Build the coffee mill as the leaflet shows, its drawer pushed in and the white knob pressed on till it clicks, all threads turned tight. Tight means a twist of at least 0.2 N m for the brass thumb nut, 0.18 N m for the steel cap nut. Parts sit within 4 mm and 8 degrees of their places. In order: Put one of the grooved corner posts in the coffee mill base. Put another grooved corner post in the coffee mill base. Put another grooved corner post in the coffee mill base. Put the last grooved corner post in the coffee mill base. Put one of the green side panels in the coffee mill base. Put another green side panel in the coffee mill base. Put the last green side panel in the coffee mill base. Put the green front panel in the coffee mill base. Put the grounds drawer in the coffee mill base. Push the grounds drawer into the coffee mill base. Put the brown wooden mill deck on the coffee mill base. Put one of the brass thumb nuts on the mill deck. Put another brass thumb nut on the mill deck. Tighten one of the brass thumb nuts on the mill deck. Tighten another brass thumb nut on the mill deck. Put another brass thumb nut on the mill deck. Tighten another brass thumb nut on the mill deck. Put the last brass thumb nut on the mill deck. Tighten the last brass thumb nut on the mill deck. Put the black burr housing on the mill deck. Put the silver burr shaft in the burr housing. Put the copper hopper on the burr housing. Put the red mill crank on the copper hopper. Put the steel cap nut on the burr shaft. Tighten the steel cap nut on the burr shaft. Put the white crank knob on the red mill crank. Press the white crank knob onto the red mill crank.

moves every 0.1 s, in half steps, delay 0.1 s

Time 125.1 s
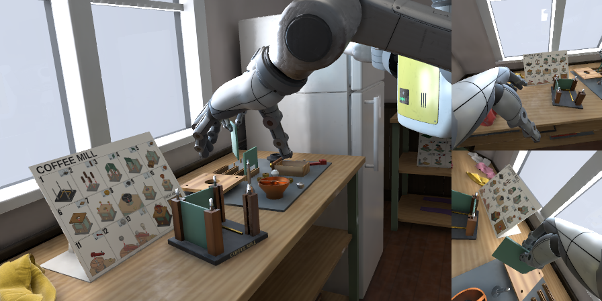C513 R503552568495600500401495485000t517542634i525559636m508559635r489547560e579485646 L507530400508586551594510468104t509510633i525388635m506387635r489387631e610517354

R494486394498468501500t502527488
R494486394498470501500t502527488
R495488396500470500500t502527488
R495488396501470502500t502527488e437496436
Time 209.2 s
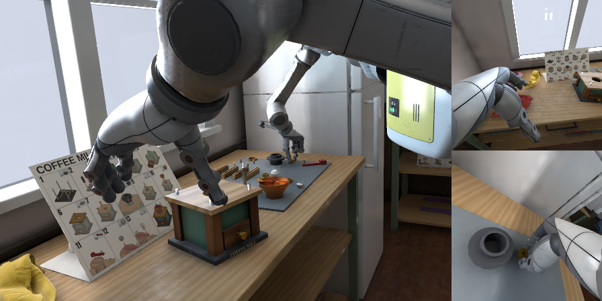C513 R564606661500600500569500572009t515532634i517568635m507547576r489544568e590486615 L483530357508586550594510468104t509510633i525388635m506387635r489387631e585516310

R459448424500462500500t500508498i501492498m500500497r500500497
R451458412500456500500t501509497i501491497m500500497r500501497
R447466410500454500500t501511497i502489497m500500497r500501497
R449470409500452500500t501512496i502488496m500500497r500501497
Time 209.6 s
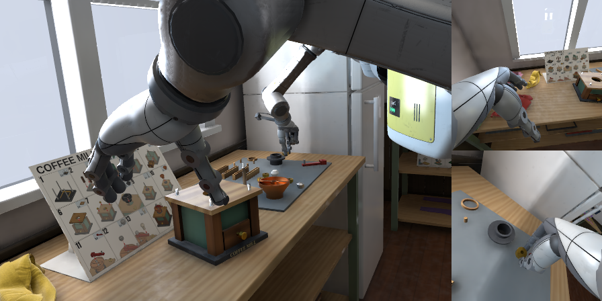C513 R556595647500600500549500587007t516534634i517567635m507547572r489544564e598479614 L483530356508586550594510468104t509510633i525388635m506387635r489387631e585516310

R449470409500452500500t501513496i502487496m500500497r500501498
R449468406497454499500t501514496m500501498
R451468408497454499500t501513497m500501498r500502499
R451468408498454501500t501513497
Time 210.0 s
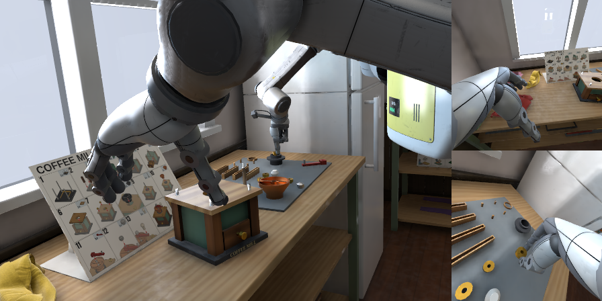C513 R544588627500600500515500599007t516534634i517566635m507548569r489545561e600477614 L483530356508586550594510468104t509510633i525388635m506387635r489387631e585516310

R449468409498454501500t501513496
R451468408500452500500t501513496
R451468408500452500500t501513496
R452468410498454501500t501513496i502486496
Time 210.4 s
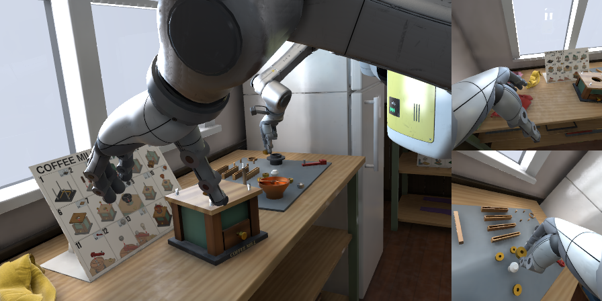C513 R533581607500600500480500598007t516534634i517566635m507548568r489547560e598476614 L483530356508586550594510468104t509510633i525388635m506387635r489387631e585516310

R452470410498454501500t501513496
R452468407498452501500t501513496e460496493
R452472407498452501500t501513496
R451478405498452501500
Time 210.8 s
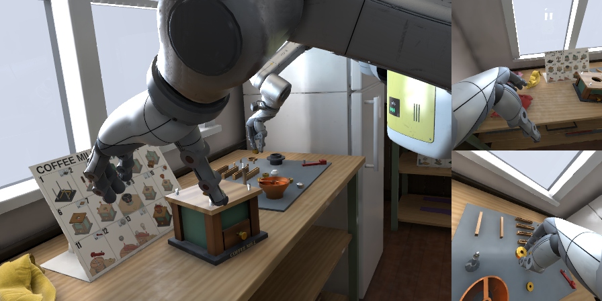C513 R522575587500600501447500585007t516534634i517566636m507548567r489547560e591476613 L483530356508586550594510468104t509510633i525388635m506387635r489387631e585516310

R454486406497452499500
R451486405498452501500
R453486404498452501500
R453488404498452501500
